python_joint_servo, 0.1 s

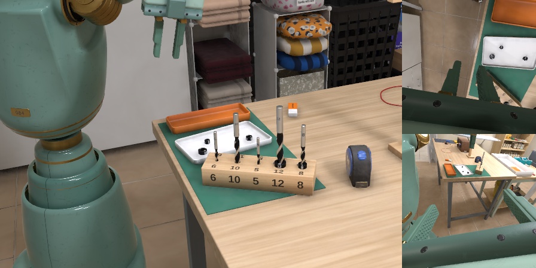R joints 63 33 -19 108 -91 101 -89, 436 -97 294, -20 94 -27, 88 30 38, 110. L joints 44 128 -35 108 164 -99 54, 307 505 230, 6 -20 -98, -50 84 -21, 27. Torso joints 263. Camera 1251 901 548, -84 -30 -44, -30 95 -7
right.servo_j([1.099, 0.579, -0.334, 1.884, -1.584, 1.767, -1.549])
right.gripper.move(0.110)
left.servo_j([0.767, 2.242, -0.602, 1.890, 2.862, -1.731, 0.950])
left.gripper.move(0.027)
torso.move(0.263)

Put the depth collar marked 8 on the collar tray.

right.servo_j([1.097, 0.579, -0.335, 1.883, -1.585, 1.767, -1.552])
left.servo_j([0.845, 2.184, -0.663, 1.835, 2.857, -1.774, 1.079])
